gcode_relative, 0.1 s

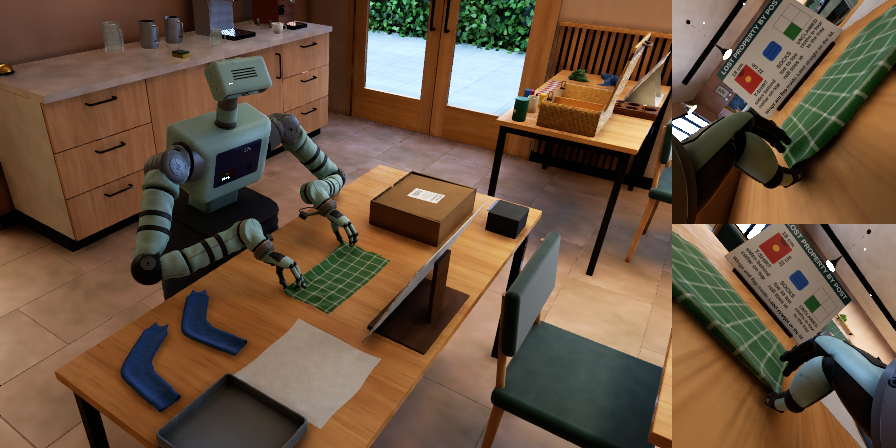R 498 -128 22, 35 3 -94, 93 14 35, 41, tips 9 16 104, 18 78 107, 4 60 105. L 468 160 22, 34 3 -94, -94 -1 -34, 32, tips 8 -17 104, 18 -62 106, 3 -60 105. Base. Camera 1395 -1038 968, -55 67 -50, 77 64 2

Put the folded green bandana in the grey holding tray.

T1 G91 G1 X0.0 Y0.0 Z0.0 A0.0 B0.0 C0.0 S42.1
T2 G91 G1 X0.0 Y0.0 Z0.0 A0.0 B0.0 C0.0 S34.6
